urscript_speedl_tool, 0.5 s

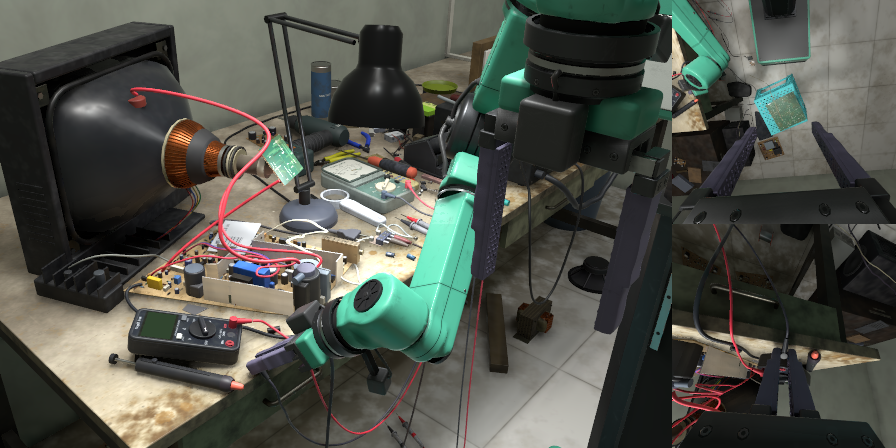R -94 569 675, -68 64 37, -49 0 -87, 10. L 141 244 369, 0 100 0, 73 0 -68, 80. Camera 588, 0 47 88, 100 -1 0

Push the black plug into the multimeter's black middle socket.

speedl(in_tool([-0.067, -0.002, -0.044, 0.14, 0.44, 0.49]), a=5) # right
rq_move(254) # right
speedl(in_tool([0.000, 0.000, 0.000, 0.00, 0.00, 0.00]), a=5) # left
rq_move(0) # left
